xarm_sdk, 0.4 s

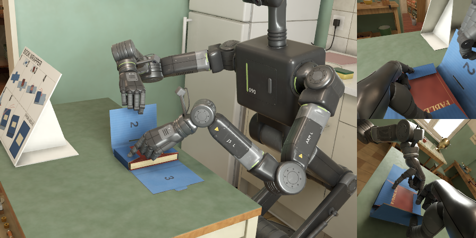R 545 -89 119, 4 17 -99, 24 96 17, 18, tips 16 19 106, 18 60 108, 6 43 74, -10 40 66, -22 39 60. L 562 13 39, -2 -58 -82, -100 3 0, 70, tips 16 9 123, 15 -108 123, 6 -44 74, -10 -40 66, -22 -39 60. Base. Camera 1144 1033 589, -52 -78 -35, -84 54 5
right.set_servo_cartesian([544.9, -89.4, 119.1, 170.2, -0.2, 165.9])
right.set_gripper_position(161)
right.move_thumb(16.1, 18.7, 106.3)
right.move_index(18.4, 60.4, 108.0)
right.move_middle(6.3, 43.3, 74.3)
right.move_ring(-10.0, 40.3, 66.5)
right.move_little(-21.6, 39.0, 60.1)
left.set_servo_cartesian([561.7, 13.3, 38.6, -179.9, -35.2, -92.0])
left.set_gripper_position(620)
left.move_thumb(15.9, 9.3, 122.7)
left.move_index(15.4, -107.6, 122.9)
left.move_middle(6.4, -43.9, 74.3)
left.move_ring(-9.7, -40.1, 66.1)
left.move_little(-21.5, -39.1, 59.7)
base.move(0.0, 0.0, 0.0)

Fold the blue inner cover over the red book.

right.set_servo_cartesian([544.4, -51.2, 117.9, 178.2, -0.1, 166.1])
right.set_gripper_position(135)
right.move_thumb(16.0, 18.8, 106.0)
right.move_index(19.0, 52.5, 107.6)
right.move_middle(6.3, 43.4, 74.4)
right.move_ring(-10.1, 40.4, 66.6)
right.move_little(-21.4, 39.0, 60.2)
left.set_servo_cartesian([561.3, 12.4, 35.7, -179.7, -35.1, -92.1])
left.set_gripper_position(607)
left.move_thumb(14.7, 7.9, 122.9)
left.move_index(14.7, -111.5, 121.0)
left.move_middle(6.4, -43.9, 74.4)
left.move_ring(-9.7, -40.1, 66.2)
left.move_little(-21.4, -39.1, 59.8)
